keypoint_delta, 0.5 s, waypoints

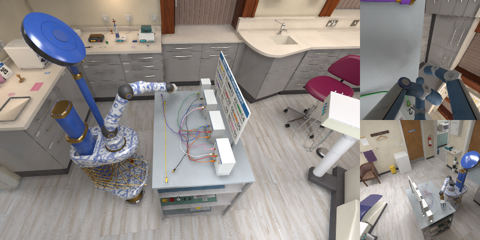R -32 986 1204, 17 69 70, 37 -71 60, 26, tips 0 29 103, 15 9 146, -15 9 146. Base. Camera 1968, 1 75 66, 100 -2 0

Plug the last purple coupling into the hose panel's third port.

R442520509453507490408501505t500500500i500500500m500500500 B500500500
